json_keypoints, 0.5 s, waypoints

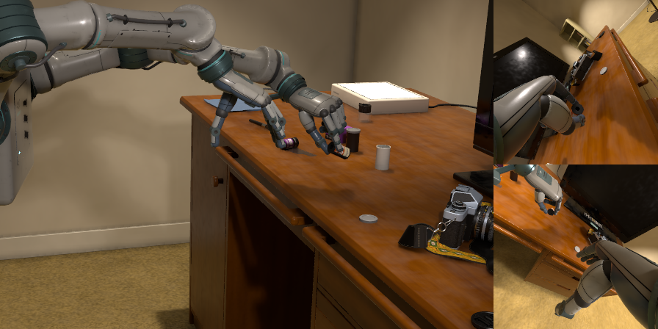R 552 -159 149, 0 0 -100, 100 7 0, 93, tips 15 -10 122, 21 103 119, 4 105 123, -13 105 119, -28 101 98. L 744 22 87, 41 -11 -91, -52 78 -33, 3, tips 15 -33 122, 15 -68 123, 7 -33 78, -8 -30 71, -17 -31 64. Camera 414 -1581 525, 9 95 -28, 100 -9 3
{"right": {"points": [552.0, -158.7, 268.6, 495.6, -162.9, 148.6, 608.3, -154.4, 148.6], "thumb": [14.8, -9.7, 122.0], "index": [21.3, 103.4, 119.1], "middle": [3.9, 105.1, 122.9], "ring": [-12.6, 105.4, 119.5], "little": [-28.4, 101.5, 98.4]}, "left": {"points": [695.0, 35.7, 195.5, 737.8, 30.9, 82.9, 749.7, 13.0, 90.5], "thumb": [14.8, -33.0, 122.5], "index": [15.2, -68.2, 122.7], "middle": [6.6, -33.3, 78.4], "ring": [-7.9, -29.6, 71.0], "little": [-17.3, -30.9, 63.6]}}

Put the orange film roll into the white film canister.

{"right": {"points": [552.0, -158.7, 268.6, 495.6, -162.9, 148.6, 608.4, -154.5, 148.6]}, "left": {"points": [708.5, 79.3, 191.9, 758.3, 46.2, 87.4, 772.9, 38.5, 98.7], "thumb": [15.4, -38.5, 120.5], "index": [15.2, -64.3, 122.6], "middle": [6.5, -33.2, 77.4], "ring": [-8.8, -29.6, 69.7], "little": [-16.3, -30.9, 63.0]}}
